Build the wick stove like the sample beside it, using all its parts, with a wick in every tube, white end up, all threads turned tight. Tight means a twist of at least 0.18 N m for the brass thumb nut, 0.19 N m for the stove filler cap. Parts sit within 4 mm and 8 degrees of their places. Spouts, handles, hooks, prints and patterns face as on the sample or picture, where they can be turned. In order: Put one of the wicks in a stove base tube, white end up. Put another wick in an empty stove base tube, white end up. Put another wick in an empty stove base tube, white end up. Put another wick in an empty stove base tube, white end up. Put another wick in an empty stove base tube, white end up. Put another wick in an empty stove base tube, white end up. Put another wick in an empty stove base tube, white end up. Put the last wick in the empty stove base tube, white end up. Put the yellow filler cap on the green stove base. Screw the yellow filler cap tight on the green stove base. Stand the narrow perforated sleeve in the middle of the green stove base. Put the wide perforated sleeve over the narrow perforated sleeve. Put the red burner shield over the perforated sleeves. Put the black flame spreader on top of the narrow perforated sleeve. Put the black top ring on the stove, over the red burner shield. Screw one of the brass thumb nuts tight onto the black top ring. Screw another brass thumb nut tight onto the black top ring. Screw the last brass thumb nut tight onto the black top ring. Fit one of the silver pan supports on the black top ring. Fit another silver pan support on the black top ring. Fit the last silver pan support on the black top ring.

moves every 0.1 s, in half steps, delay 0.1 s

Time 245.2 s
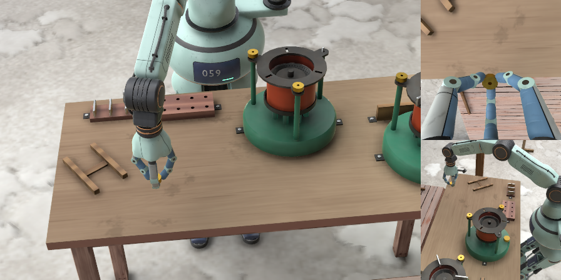C541 R450791552500600499590500457021t500480646i515509646m484510646e469702631

R555464549503462500500
R558470549500462500500
R560476550500462500500
R559478552503464500500
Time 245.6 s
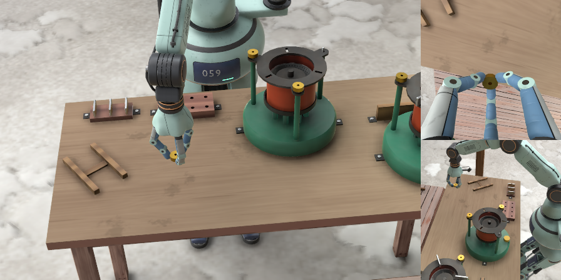C541 R463783562500600499599500485021t500480646i515509646m484510646e476686640

R559478552503464500500
R561476551501462498500
R561476551501462498500i484488490m518488489
R560476553500462500500
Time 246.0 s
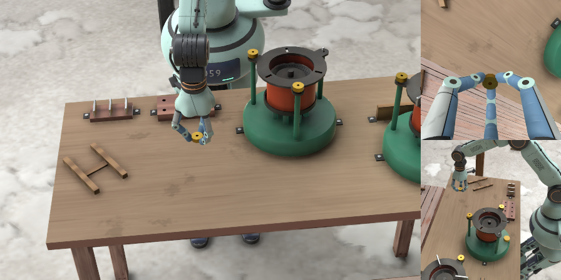C541 R477778574500600500599500514021t500480646i515509646m484510646e482675649

R559478552500462500500
R560478550503462500500t500514493i485489491m515489491
R560478550503462500500t500513494i487490493m513490492
R559478552501464498500t500514493i486489492m516489491
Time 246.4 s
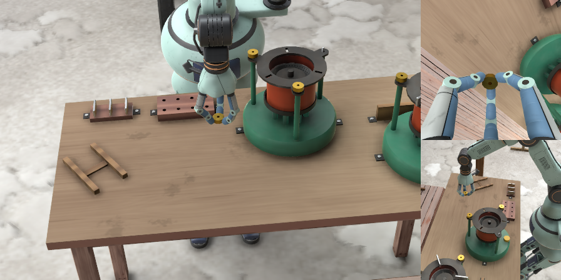C541 R490773585500600500591500542022t500480646i515509646m484510646e487666659

R559478552501464498500t500513494i488490493m514490492
R560476553501462498500t500511495i489491494m512491494
R561476551500462500500
R560478550500462500500t500513494i487491493m514490492
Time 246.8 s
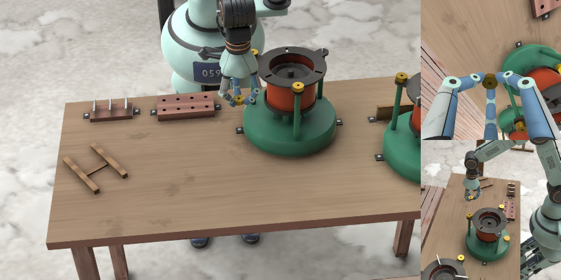C541 R503768597500600499575500566022t500479646i516508646m484509646e491660669

R559478552503464500500t500512495i489492494m512491493
R559478552503464500500
R560478550501462498500t500513494i488490493m514490492
R560478550501462498500t500512494i490491494m512491493
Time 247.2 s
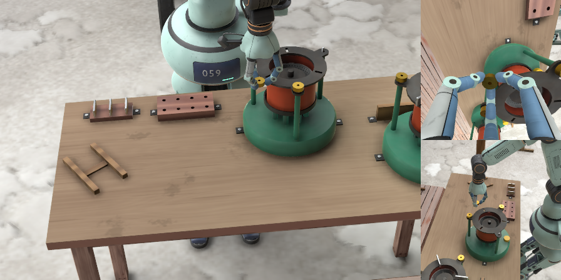C541 R517764608500600500554500584022t500479646i516508646m484509646e494656678

R559478552501462498500t500513494i489491493
R560478550500464500500t500514493i486490492m514490491
R560476550500462500500t500513494i488491493m512491493
R560476550501462498500t500514493i487490492m514490492
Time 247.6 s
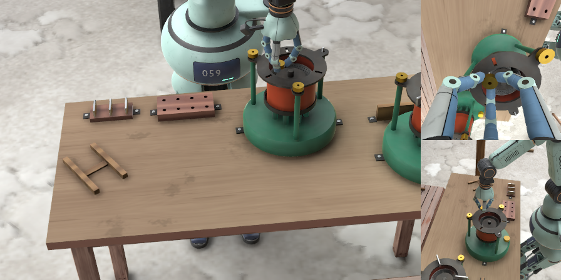C541 R530759619499600499527501596022t500479646i516508646m484509646e495653686

R559478552501464498500t500516493i485489491m516489491
R559480552503464500500t500517492i484488490m517488490
R561480551503462500500
R561482551501462498500
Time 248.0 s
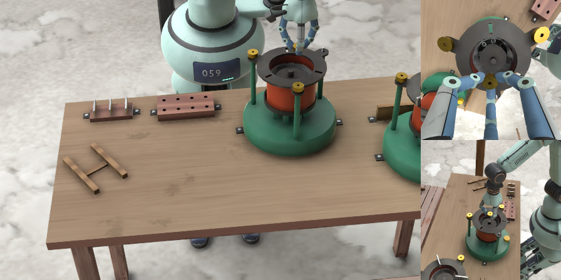C541 R543754631499600500499500600022t500480646i516508646m484509646e495651691

R560488553501462498500
R561496551501462498500
R553512543500468500500
R532534527500476500500
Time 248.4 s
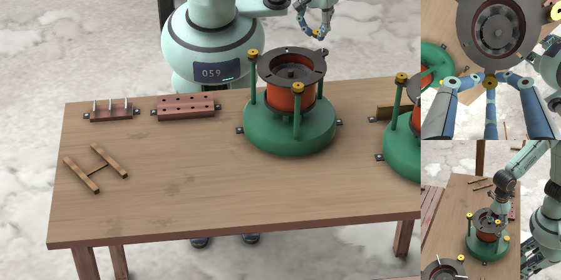C541 R557752642500600500471500596022t500480646i516508646m484509646e497651693

R515536514501486498500t500514493i487490492m513489492
R505518504501494498500t500516492i485489491m515488491
Rt500515493i487490492m513489492
Rt500512494i490491494m510491494
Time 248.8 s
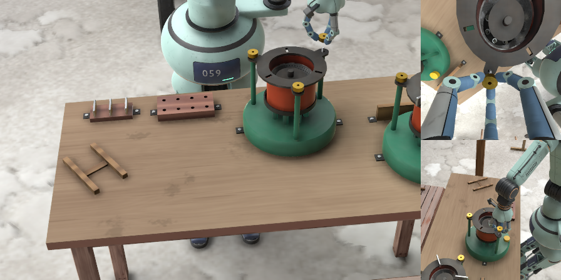C541 R560758645500600500462500592022t500480646i516508646m484509646e500652691

hold
R500506500
R500518500t500513495
R500524500
R499522502
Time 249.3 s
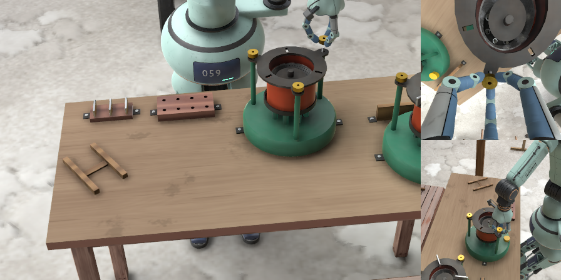C541 R560760645500600500462500592022t500479646i516508646m484509646e501652691

R502518501
R500516500
R500512500
R500510500
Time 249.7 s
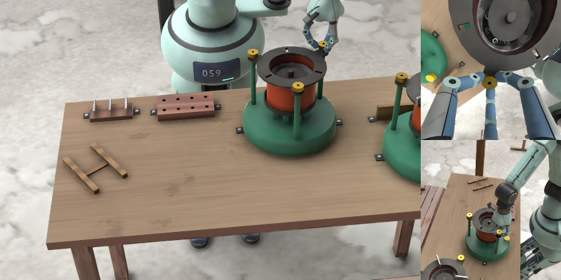C541 R560764645500600500462500592022t500479646i516508646m484509646e502653689

R500506500
hold
Rt500514493i488490493m513490493
Rt500513494i490491494m511491494
R500502500
R500502500500524500500t500515493i486489492m514489492
